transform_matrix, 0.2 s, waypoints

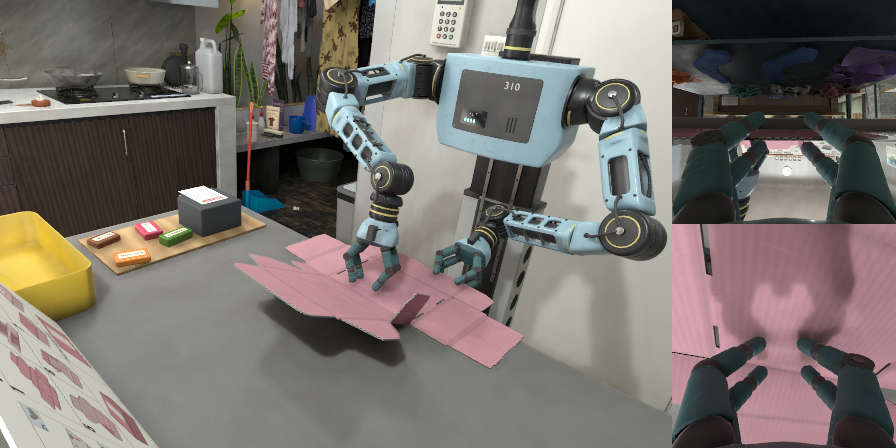R 489 -41 841, 25 4 -97, -21 98 -1, 31, tips 19 -26 129, 19 21 128, -19 27 131, -19 -27 131. L 318 66 820, 90 -5 -43, 5 100 0, 40, tips 19 28 131, 19 -28 131, -19 -28 131, -19 28 131. Base. Camera 1184 434 1334, -70 -58 -40, -66 74 8
right matrix: -0.946 -0.209 0.249 0.489 -0.206 0.978 0.040 -0.041 -0.252 -0.014 -0.968 0.841; gripper: 0.031; thumb: 0.019 -0.026 0.129; index: 0.019 0.021 0.128; middle: -0.019 0.027 0.131; ring: -0.019 -0.027 0.131
left matrix: -0.431 0.054 0.901 0.318 0.024 0.999 -0.049 0.066 -0.902 0.001 -0.432 0.820; gripper: 0.040; thumb: 0.019 0.028 0.131; index: 0.019 -0.028 0.131; middle: -0.019 -0.028 0.131; ring: -0.019 0.028 0.131
base: 0.000 0.000 0.000

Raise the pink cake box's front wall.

right matrix: -0.945 -0.207 0.254 0.489 -0.201 0.978 0.050 -0.040 -0.259 -0.003 -0.966 0.832; gripper: 0.038; thumb: 0.019 -0.027 0.131; index: 0.019 0.028 0.130
left matrix: -0.467 0.054 0.883 0.329 0.022 0.999 -0.050 0.066 -0.884 -0.004 -0.467 0.848
